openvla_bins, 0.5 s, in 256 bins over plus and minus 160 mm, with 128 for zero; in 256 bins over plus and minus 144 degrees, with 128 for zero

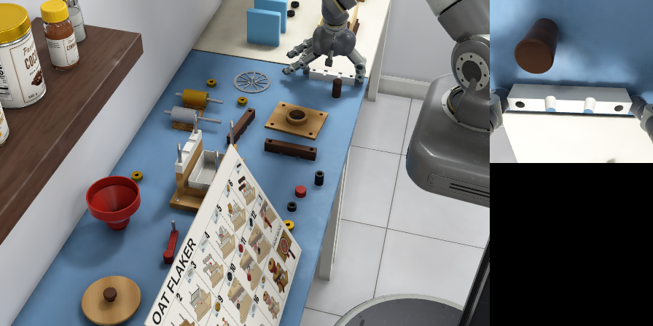R 242 -251 1866, 6 56 83, -96 -19 21, 126, tips 0 -77 176, 30 122 159, 0 72 178, -30 125 157. Base. Camera 1098, -1 -74 -67

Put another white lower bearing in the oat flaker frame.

128 128 129 128 128 128 179 128 146 130 128 117 137 128 101 128 128 118 137 128 128 128
